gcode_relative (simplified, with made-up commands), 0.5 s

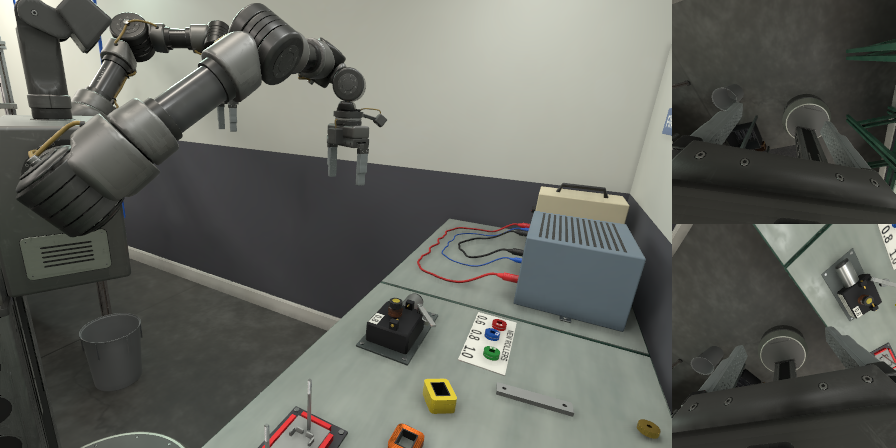R 617 -153 300, 0 0 -100, 0 -100 0, 110. L 503 385 380, 0 0 -100, 0 -100 0, 110. Base. Camera 88 -905 466, 53 79 -30, 84 -55 4

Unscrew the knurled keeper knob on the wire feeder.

T1 G91 G1 X-0.3 Y-0.5 Z0.2
T2 G91 G1 X0.6 Y-0.2 Z-0.4
M100 (base) 70.1 -4.8 -8.4
